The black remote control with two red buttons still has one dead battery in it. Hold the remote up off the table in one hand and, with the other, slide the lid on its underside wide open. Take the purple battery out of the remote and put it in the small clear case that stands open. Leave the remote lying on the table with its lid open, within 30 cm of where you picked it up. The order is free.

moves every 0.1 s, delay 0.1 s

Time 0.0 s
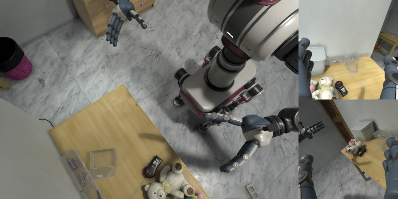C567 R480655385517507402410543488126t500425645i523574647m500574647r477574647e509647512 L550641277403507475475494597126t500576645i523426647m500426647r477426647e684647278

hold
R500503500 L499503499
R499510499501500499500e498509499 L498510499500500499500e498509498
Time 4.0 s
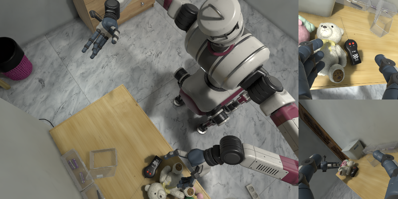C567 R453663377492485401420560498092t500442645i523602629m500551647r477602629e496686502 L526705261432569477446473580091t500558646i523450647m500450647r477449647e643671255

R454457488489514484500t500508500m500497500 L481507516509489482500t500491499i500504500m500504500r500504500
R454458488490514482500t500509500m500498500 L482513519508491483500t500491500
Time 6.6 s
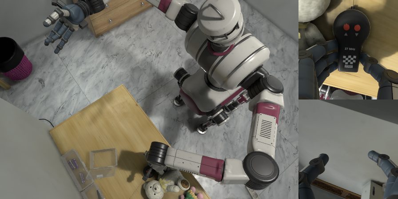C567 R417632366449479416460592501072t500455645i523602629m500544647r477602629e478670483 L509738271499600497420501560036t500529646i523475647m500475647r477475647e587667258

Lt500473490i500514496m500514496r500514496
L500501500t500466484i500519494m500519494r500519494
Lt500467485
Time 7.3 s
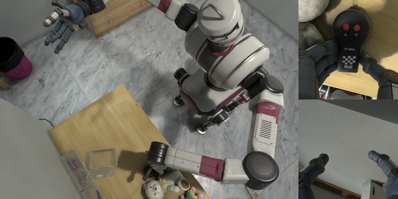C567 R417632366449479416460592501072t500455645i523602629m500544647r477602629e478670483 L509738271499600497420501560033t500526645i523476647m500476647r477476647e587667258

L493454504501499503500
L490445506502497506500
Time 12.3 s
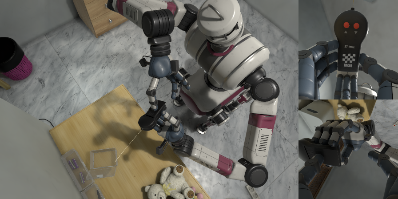C567 R515650312512572431566546560080t500446644i523602629m500544647r477602629e474642416 L509651301454416530573445460033t500526645i523476646m500476647r477476647e608722260

R504506499t500516501
R504506499t500515501
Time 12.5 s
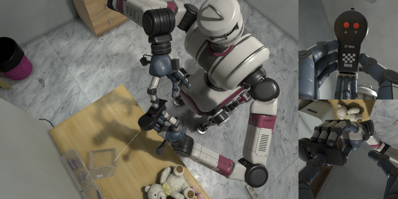C567 R515649313512572431566546559077t500450644i523602629m500544647r477602629e474641416 L509651301454416530573445460033t500526645i523476646m500476647r477476647e608722260

Rt500515500
Rt500514500
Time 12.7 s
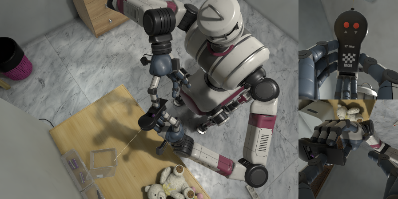C567 R515649313511571431566547559074t500452645i523602629m500544647r477602629e474641417 L509651301454416530573445460033t500526645i523476646m500476647r477476647e608722260

R503507497
hold
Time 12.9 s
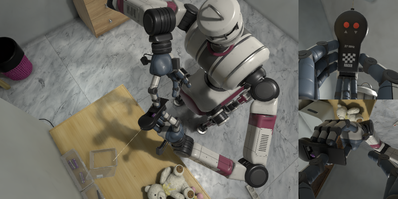C567 R515649314511571431566547559072t500454645i523602629m500544647r477602629e474641417 L509651301454417530573445460033t500526645i523476646m500476647r477476647e608722260

Rt500512500
R503507498
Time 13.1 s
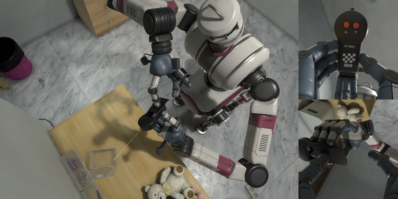C567 R515649314511571431566547559071t500455645i523602629m500544647r477602629e474641417 L509651301454417530573445460033t500526644i523476646m500476647r477476647e608722260

R504504501
R504502504502498499500t500511500
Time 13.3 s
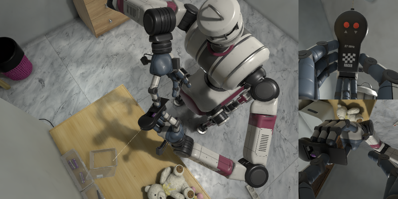C567 R516649314511571431566547559071t500456645i523602629m500544647r477602629e474641417 L509651301454417531573445460033t500526644i523476646m500476647r477476647e608722260

R506502508t500509500
R508503511
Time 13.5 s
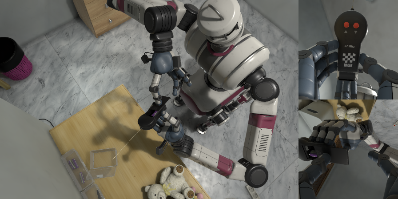C567 R516649315511571431566547559068t500459645i523602629m500544647r477602629e474641418 L509651301454417531573445460033t500526644i523476647m500476647r477476647e608722260

R510505512t500505500
R510506511t500503500
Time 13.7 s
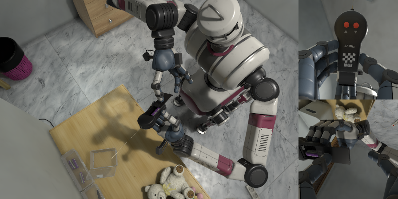C567 R518649318512571431566547559066t500461645i523602629m500544647r477602629e473641420 L509650301454417531573445460033t500526645i523476647m500476647r477476647e608722260

R510506511t500501500
R509506511t500500501
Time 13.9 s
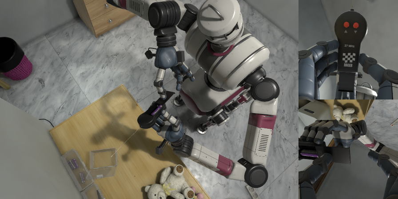C567 R520650321512572431565546560066t500461645i523602629m500544647r477602629e473641421 L509650301455417531573445460033t500526645i523476647m500476647r477476646e608722260

R508505509t500499501e499502500
R506504507t500499500
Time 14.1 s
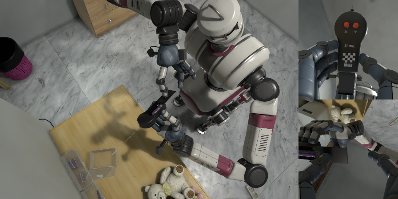C567 R522651323512572431565546560068t500458645i523602629m500544647r477602629e473641423 L509650302455417531573445460033t500526645i523476647m500476647r477476646e608722260

hold
R501502501t500500499
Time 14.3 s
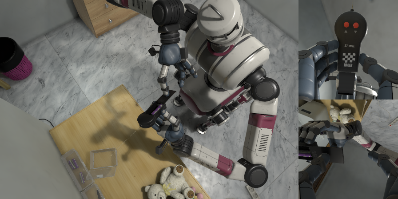C567 R523651324512572432565546560071t500456646i523602629m500544647r477602629e473641423 L509650302455417531573445460033t500526645i523476647m500476647r477476646e608722260

R501501500501500500500t500501500
Rt500501500
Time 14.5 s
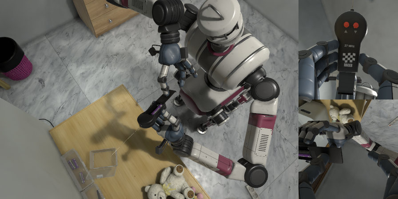C567 R523651324512572432565546560072t500455645i523602629m500544647r477602629e473641423 L509650302455416531573445460033t500526645i523476647m500476647r477476646e608722260

hold
R499500500502499499500t500505500m500496500
